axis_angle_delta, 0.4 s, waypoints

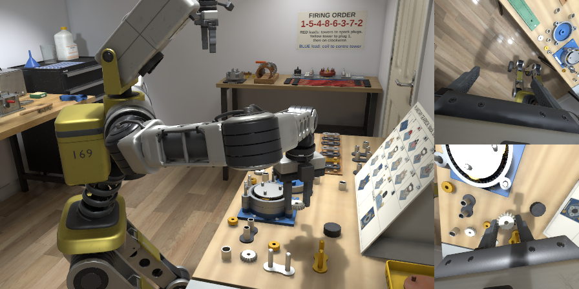R 420 -231 913, 0 0 -100, 100 2 1, 38. L 339 340 1229, 0 0 -100, 0 -100 0, 110. Base. Camera 54 -972 1366, 21 91 -35, 97 -24 -3

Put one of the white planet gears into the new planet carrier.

right position: 0.3 4.5 4.5; rotation: 0.19 0.58 0.79 0.8; gripper: 3.2
left position: 0.0 0.0 0.0
base: 0.0 0.0 0.0
